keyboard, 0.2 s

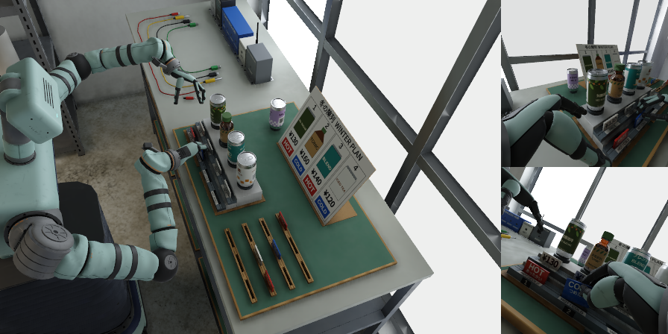R -133 1037 897, 24 82 53, 83 -46 33, 0, tips 16 52 96, 18 62 107, 4 60 105. L -171 974 1079, 7 71 -70, -99 0 -10, 74, tips 13 5 105, 18 -80 107, 4 -84 106. Base. Camera 1089, 3 78 63, 100 -4 0

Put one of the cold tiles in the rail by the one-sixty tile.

R> f5 w1 i2 j1
